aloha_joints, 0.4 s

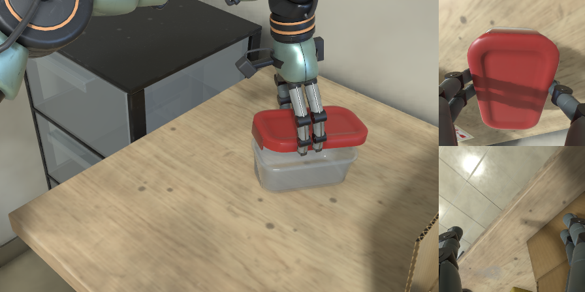R joints 105 -24 10 7 -114 -65, 622 18 151, 0 0 -100, 0 100 0, 126, tips 0 -75 146, 12 74 147, -12 74 147. L joints -38 137 51 -25 76 73, 562 596 104, 17 -5 -98, -16 98 -8, 91, tips 0 55 146, 12 -53 147, -12 -53 147. Torso joints 452. Camera 382 -16 548, 8 78 -62, 100 -6 5
[-0.670, 2.398, 0.884, -0.439, 1.320, 1.270, 0.72, 0.000, 0.055, 0.146, 0.012, -0.053, 0.147, -0.012, -0.053, 0.147, 1.836, -0.410, 0.172, 0.114, -1.984, -1.127, 1.00, 0.000, -0.075, 0.146, 0.012, 0.074, 0.147, -0.012, 0.074, 0.147, 0.452]

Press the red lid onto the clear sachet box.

[-0.661, 2.370, 0.956, -0.469, 1.253, 1.287, 0.60, 0.000, 0.017, 0.141, 0.012, -0.022, 0.144, -0.012, -0.023, 0.144, 1.839, -0.410, 0.167, 0.114, -1.982, -1.128, 1.00, 0.000, -0.075, 0.146, 0.012, 0.074, 0.147, -0.012, 0.074, 0.147, 0.452]
